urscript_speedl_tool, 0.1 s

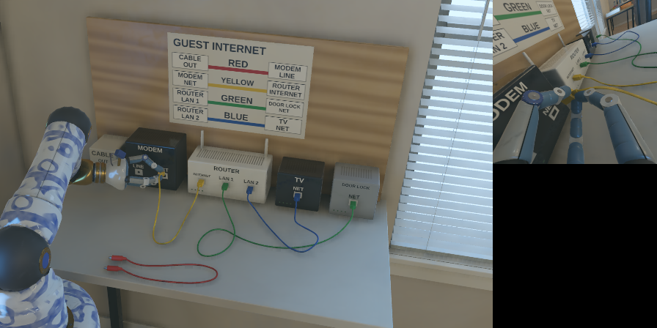R -221 759 1338, 96 13 23, 3 81 -59, 5, tips 0 -15 145, 4 6 143, -6 7 143. Base. Camera 848, 2 47 88, 100 -4 0

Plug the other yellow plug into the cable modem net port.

speedl(in_tool([-0.003, 0.001, 0.005, 0.02, 0.02, 0.01]), a=5)
rq_move(236)
set_thumb([0.000, -0.033, 0.029])
set_index([0.041, 0.023, 0.048])
set_middle([-0.039, 0.020, 0.044])
set_base([0.000, 0.000, 0.00])
